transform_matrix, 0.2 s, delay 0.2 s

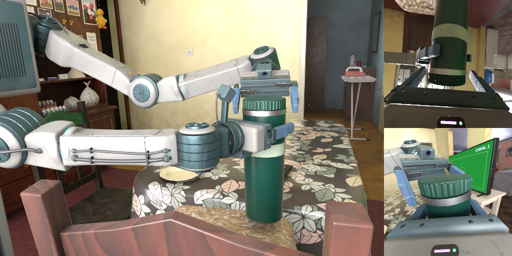R 828 150 311, 43 90 0, 90 -43 0, 85. L 821 139 355, 16 -89 -42, 99 17 1, 110. Camera 927 -467 454, -41 89 -22, 91 41 -6
right matrix: 0.002 0.904 0.428 0.828 0.004 -0.428 0.904 0.150 1.000 0.000 -0.005 0.311; gripper: 0.085
left matrix: -0.066 0.986 0.156 0.821 0.417 0.169 -0.893 0.139 -0.907 0.006 -0.422 0.355; gripper: 0.110

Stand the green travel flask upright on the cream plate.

right matrix: 0.001 0.904 0.427 0.828 0.004 -0.427 0.904 0.151 1.000 0.001 -0.005 0.313; gripper: 0.075
left matrix: -0.068 0.986 0.154 0.821 0.415 0.168 -0.894 0.134 -0.907 0.003 -0.420 0.353; gripper: 0.067
